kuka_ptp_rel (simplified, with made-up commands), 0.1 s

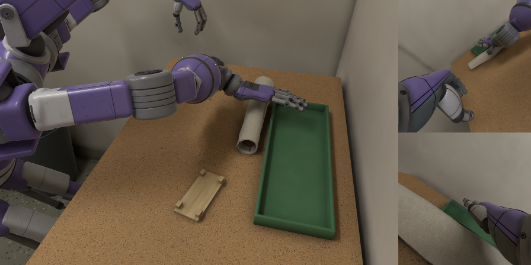R joints 133 7 -113 71 -141 77 -76, 732 -32 14, 40 -18 -90, 83 -36 44, 30, tips 55 103 75, 27 143 97, 5 154 102, -18 145 97. L joints 132 73 -70 104 93 -78 9, 530 308 152, 0 0 -100, -92 40 0, 42, tips 15 -18 125, 21 -75 125, 4 -75 125, -13 -76 121. Torso joints 281. Camera 421 -808 604, 10 78 -62, 99 -13 0

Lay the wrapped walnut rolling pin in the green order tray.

R: PTP_REL {A1 1.55, A2 0.22, A3 1.94, A4 0.69, A5 3.74, A6 1.24, A7 -2.42}
R: GRIP(30.0)
L: GRIP(42.6)
